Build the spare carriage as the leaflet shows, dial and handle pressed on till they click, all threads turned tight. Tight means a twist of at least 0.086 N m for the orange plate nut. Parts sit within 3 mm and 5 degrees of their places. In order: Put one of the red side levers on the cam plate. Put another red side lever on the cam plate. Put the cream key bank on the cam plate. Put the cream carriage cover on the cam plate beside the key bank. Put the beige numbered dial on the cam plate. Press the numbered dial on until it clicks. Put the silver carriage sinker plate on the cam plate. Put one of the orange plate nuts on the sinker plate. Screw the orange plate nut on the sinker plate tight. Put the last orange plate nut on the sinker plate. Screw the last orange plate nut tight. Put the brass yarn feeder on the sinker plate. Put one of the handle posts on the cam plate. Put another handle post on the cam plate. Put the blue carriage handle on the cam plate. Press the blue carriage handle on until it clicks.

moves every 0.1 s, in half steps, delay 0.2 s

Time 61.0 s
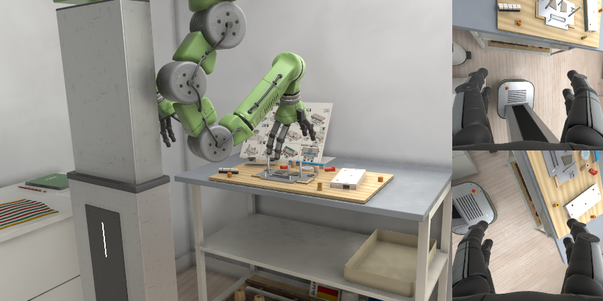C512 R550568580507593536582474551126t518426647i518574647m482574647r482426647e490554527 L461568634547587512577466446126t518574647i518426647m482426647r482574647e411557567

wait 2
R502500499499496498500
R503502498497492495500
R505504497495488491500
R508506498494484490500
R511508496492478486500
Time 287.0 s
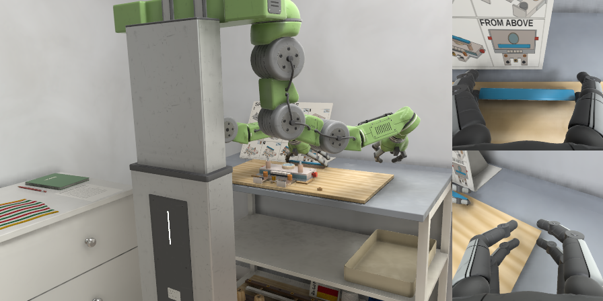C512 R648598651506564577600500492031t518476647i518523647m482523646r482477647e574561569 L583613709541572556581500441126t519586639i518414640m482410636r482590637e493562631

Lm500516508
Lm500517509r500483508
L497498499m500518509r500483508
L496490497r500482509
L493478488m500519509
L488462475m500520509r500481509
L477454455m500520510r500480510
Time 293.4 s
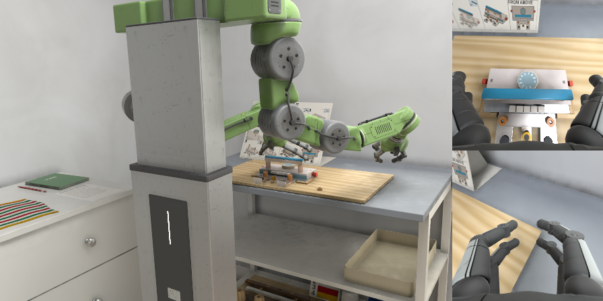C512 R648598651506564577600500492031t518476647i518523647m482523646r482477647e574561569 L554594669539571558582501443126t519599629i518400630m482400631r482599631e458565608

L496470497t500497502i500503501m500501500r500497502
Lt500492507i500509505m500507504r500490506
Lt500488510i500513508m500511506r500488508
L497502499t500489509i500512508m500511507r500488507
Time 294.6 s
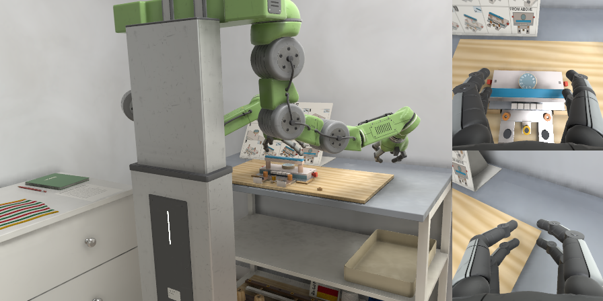C512 R648598651506564577600500492031t518476647i518523647m482523646r482477647e574561569 L554590668539572558582501443119t519569647i518434647m482433647r482568647e459564608

L497504499t500495500i500504500m500504500r500496500
L497506499t500490500i500502500m500504500r500496500
L497508499t500495501i500507501m500507501r500492501
L497508499t500483503i500531500m500531500r500468500
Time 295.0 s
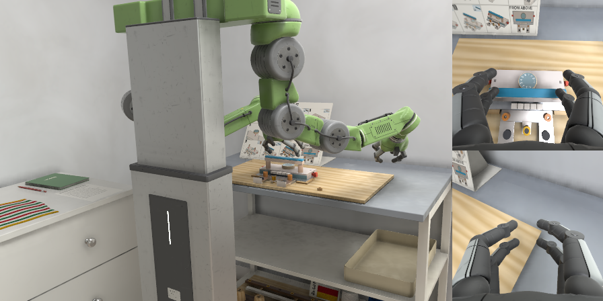C512 R648598651506564577600500492031t518476647i518523647m482523646r482477647e574561569 L554591668539572558582501443107t519564647i518440647m482439647r482561647e458565608

L497508499t500500499i500500499m500501500r500499500
L497510499t500497499i500502500m500502500r500498500
L497514499t500505498i500484499m500484499r500515499
L497518499498500501500t500501499m500485498r500516498
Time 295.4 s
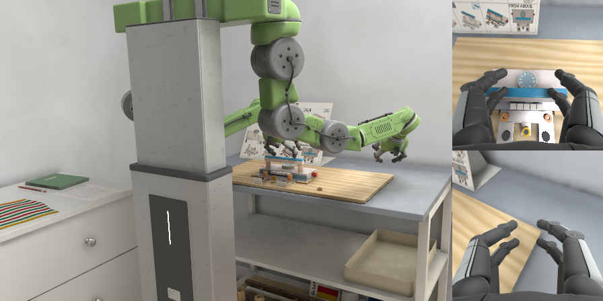C512 R647597651506564577600500492031t518476647i518523647m482523646r482477647e574560569 L554592668540571558582500443091t519557647i518450647m482452648r482547647e458565608

L496524500m500484498r500518498
L494530501m500484497r500515497
L494534501m500483498r500511498
L492536502m500483498
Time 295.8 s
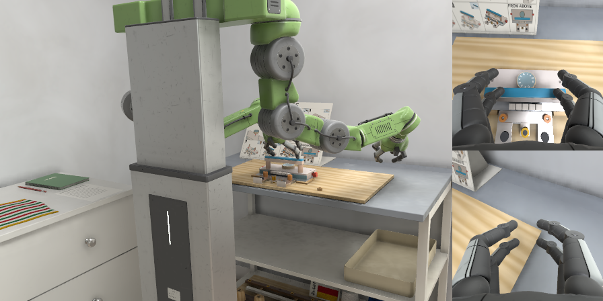C512 R648597651506564577600500492031t518476647i518523647m482523646r482477647e575560569 L555592668540571558582500443099t519558647i518443647m482448647r482559646e458565608

L490538503m500483498
L490540503m500482498r500505500
Lm500481498r500504500
Lm500480498r500503500
Lm500479498r500503500
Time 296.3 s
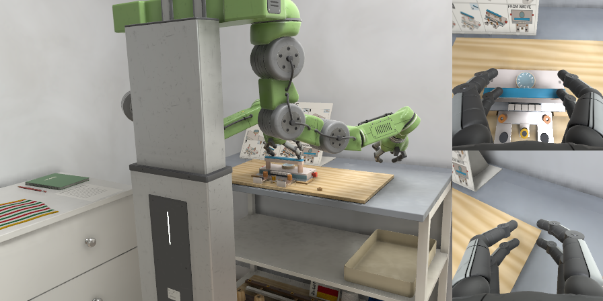C512 R647597651506564577600500492031t518476647i518523647m482523646r482477647e574560569 L555592667540571558582500443099t519558647i518443647m482447646r482561646e459565608

L490538503m500478497r500503500
L489530504r500502500
L486520508m500478496
L476500515497502502500m500483496r500501500
L463476525497504502500m500491498r500498501
